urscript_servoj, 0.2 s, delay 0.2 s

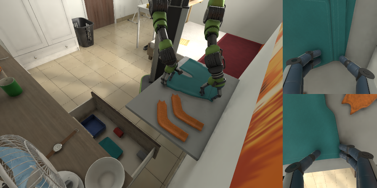R joints -14 39 34 31 -97 48, 595 -39 871, 3 1 -100, 79 -62 2, 47, tips 0 -32 146, 12 31 147, -12 31 147. L joints -6 34 42 -40 -57 -103, 693 214 869, 4 -2 -100, 60 80 1, 46, tips 0 32 146, 12 -31 147, -12 -31 147. Torso joints 766. Base. Camera 1318 -201 1487, -68 -1 -73, -8 99 7
servoj([-0.2382, 0.6729, 0.5850, 0.5336, -1.6877, 0.8385]) # right
rq_move(161) # right
set_thumb([0.000, -0.032, 0.146]) # right
set_index([0.012, 0.031, 0.147]) # right
set_middle([-0.012, 0.031, 0.147]) # right
servoj([-0.1047, 0.5851, 0.7301, -0.6981, -0.9904, -1.7968]) # left
rq_move(162) # left
set_thumb([0.000, 0.032, 0.146]) # left
set_index([0.012, -0.031, 0.147]) # left
set_middle([-0.012, -0.031, 0.147]) # left
set_torso([0.766])
set_base([0.000, 0.000, 0.0000])

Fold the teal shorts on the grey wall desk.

servoj([-0.2376, 0.6935, 0.5385, 0.5322, -1.6674, 0.8257]) # right
rq_move(162) # right
set_thumb([0.000, -0.032, 0.145]) # right
servoj([-0.1044, 0.5969, 0.6940, -0.7082, -0.9729, -1.7779]) # left
rq_move(163) # left
set_thumb([0.000, 0.033, 0.146]) # left
set_base([0.000, 0.000, 0.0003])
